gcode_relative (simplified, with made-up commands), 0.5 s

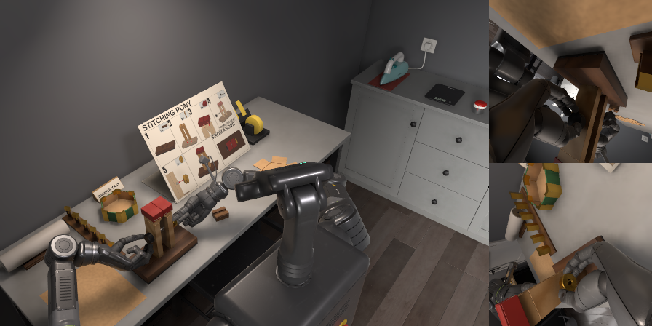R 482 -68 104, -8 100 0, 55 5 -83, 24, tips 15 26 124, 23 64 125, 6 65 126, -10 43 56, -22 42 51. L 474 45 104, 6 -100 0, 71 4 71, 18, tips 16 -31 124, 24 -62 125, 6 -65 125, -10 -40 64, -21 -40 58. Base. Camera -267 414 1000, 54 -57 -61, -72 -69 0

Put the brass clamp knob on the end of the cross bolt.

T1 G91 G1 X0.8 Y1.6 Z-0.4 A-7.3 B57.3 C-3.5 S25.5
T1 M100 (thumb) -2.1 -17.2 4.1
T1 M100 (index) 1.0 10.0 3.0
T1 M100 (middle) 0.0 10.0 3.0
T2 G91 G1 X0.1 Y0.7 Z-0.1 A4.6 B-57.6 C-2.2 S18.3
T2 M100 (index) 0.1 -1.5 0.1
T2 M100 (ring) 0.1 0.6 1.5
T2 M100 (little) -0.3 0.0 0.9
